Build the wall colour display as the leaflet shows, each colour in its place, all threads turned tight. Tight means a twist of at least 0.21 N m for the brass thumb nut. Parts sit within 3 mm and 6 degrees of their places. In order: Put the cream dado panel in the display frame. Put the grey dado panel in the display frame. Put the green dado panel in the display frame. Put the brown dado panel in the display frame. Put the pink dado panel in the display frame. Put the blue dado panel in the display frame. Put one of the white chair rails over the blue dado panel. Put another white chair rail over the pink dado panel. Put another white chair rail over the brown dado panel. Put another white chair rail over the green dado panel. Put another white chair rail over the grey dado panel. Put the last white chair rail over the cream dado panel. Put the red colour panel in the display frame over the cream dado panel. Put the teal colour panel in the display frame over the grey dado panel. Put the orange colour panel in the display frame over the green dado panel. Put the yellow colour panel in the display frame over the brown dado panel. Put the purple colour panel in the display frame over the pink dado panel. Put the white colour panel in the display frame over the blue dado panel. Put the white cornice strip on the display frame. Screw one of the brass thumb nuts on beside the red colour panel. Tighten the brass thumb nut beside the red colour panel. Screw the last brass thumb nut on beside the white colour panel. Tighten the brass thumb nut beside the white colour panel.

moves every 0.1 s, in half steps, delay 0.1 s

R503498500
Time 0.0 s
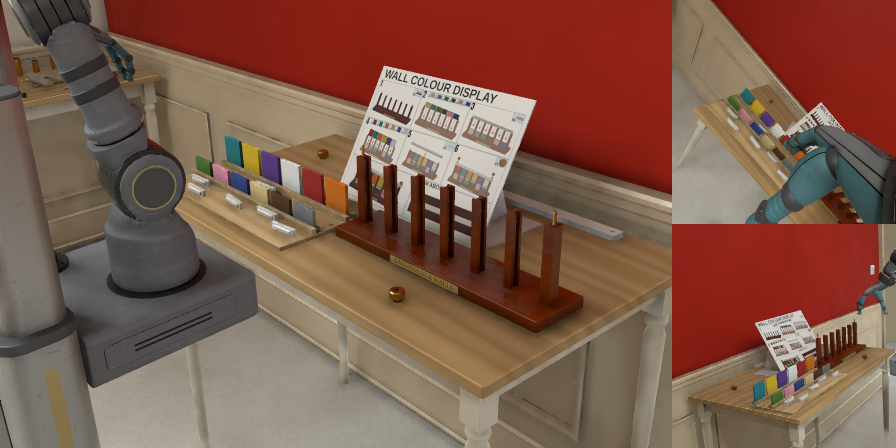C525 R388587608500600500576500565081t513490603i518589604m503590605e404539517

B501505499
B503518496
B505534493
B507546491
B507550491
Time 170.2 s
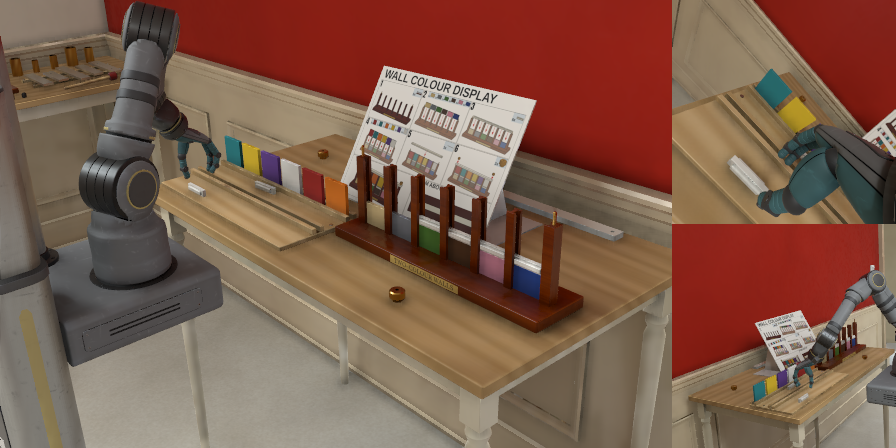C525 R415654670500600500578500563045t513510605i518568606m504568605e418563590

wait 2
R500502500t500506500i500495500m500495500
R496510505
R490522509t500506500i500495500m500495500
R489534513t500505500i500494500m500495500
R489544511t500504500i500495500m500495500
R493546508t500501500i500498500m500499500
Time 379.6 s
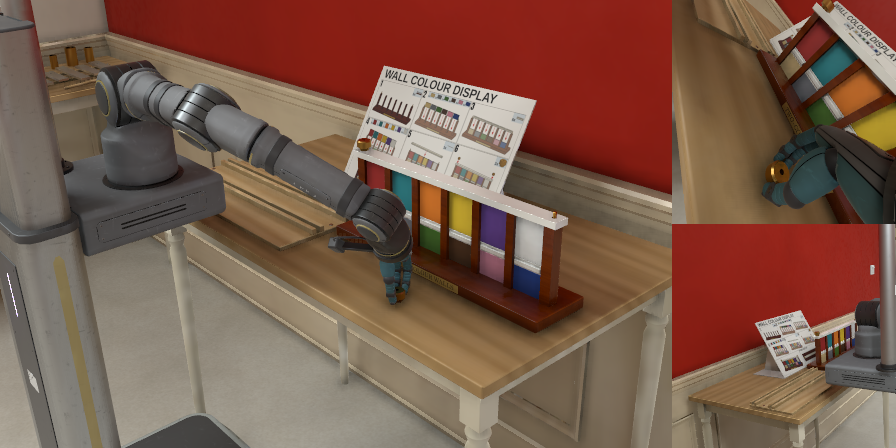C525 R517667545500600500539500592024t513520605i520556605m505556606e445590551

Rt500503499i500499499m500498499
R499498502500498500500t500508498i499498499m500497498
R499488502t501512498i499498499m500495499
R500472504500496500500t501509498m500496499
R497448518500488500500i500496499
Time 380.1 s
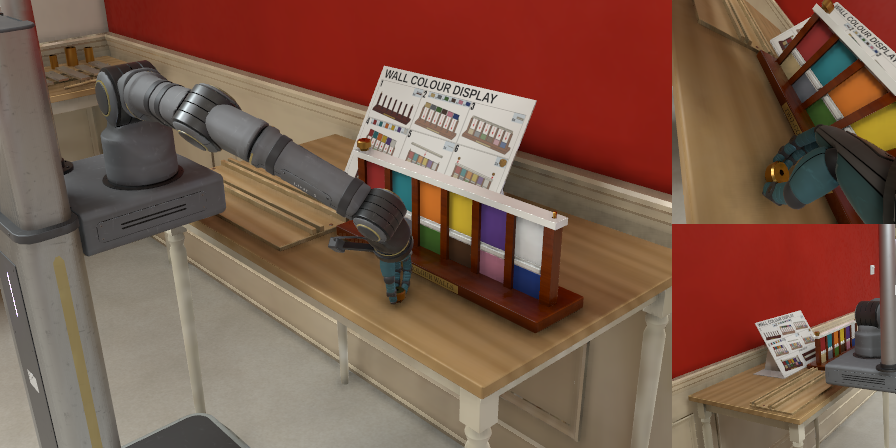C525 R517667545500600500538500593021t513521604i520555605m505555605e445590551

R493428534500478500500t501507498m500495498
R489416551501468503500
R485414561501462503500t500509498m500494498
R483420564501456503500t500510498i499495499
R484426563500454500500
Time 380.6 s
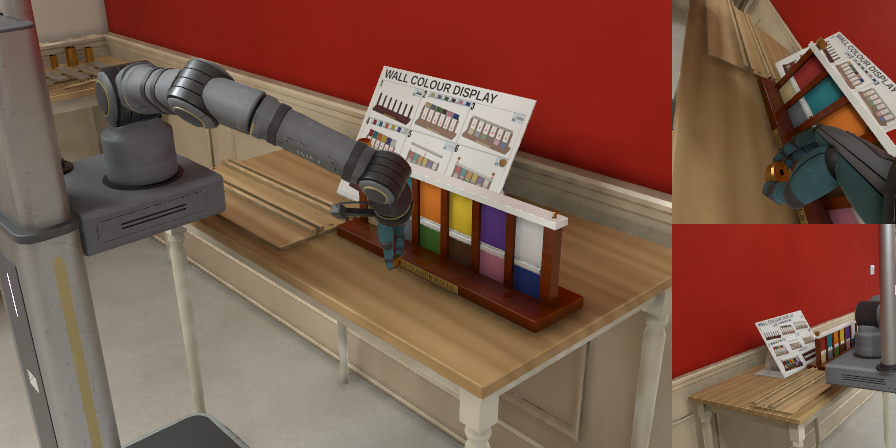C525 R515653552500600500522500598021t513521604i520555605m505555605e444579552

R487428561500454500500t501511498
R487430560500456500500
R487430560502456501500
R486430559502456501500
R485426561502456501500
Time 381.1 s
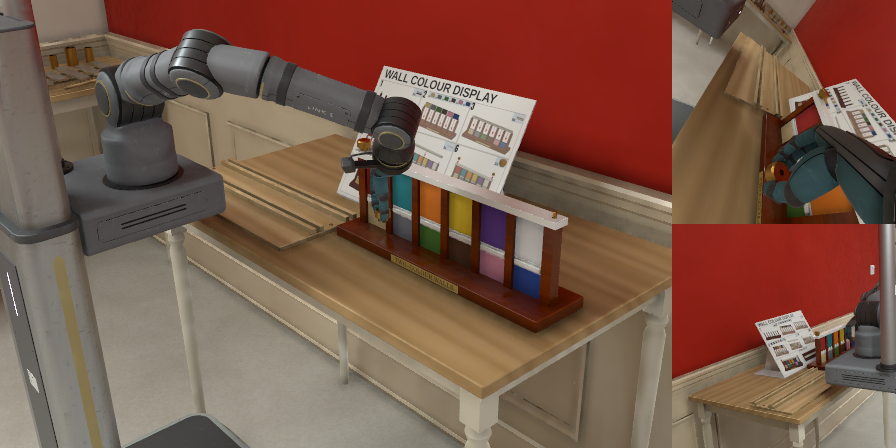C525 R512635567500600500485500599020t513522605i520554605m506555605e445568557

R485424565499456502500
R485424567499460502500e505470526
R485428567499464502500
R488442553502474501500
R491460539502484501500
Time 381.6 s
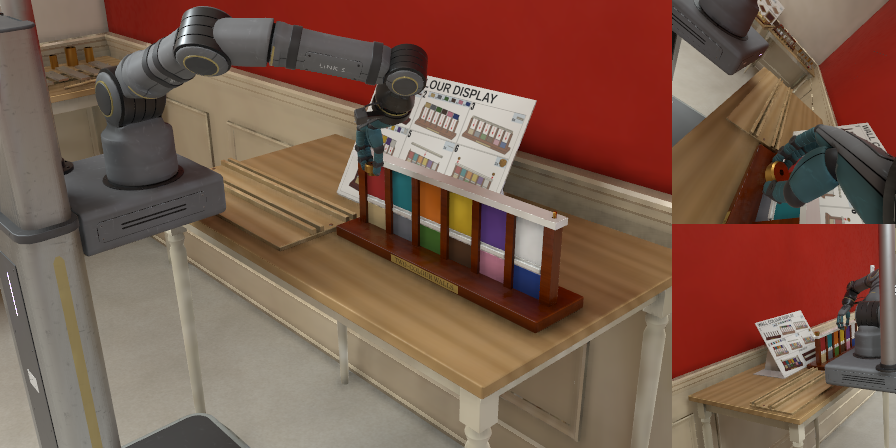C525 R509621579500600500458500591020t513522605i520554605m506555605e446562562

R496480522
hold
hold
hold
hold
R500498500 B501495500
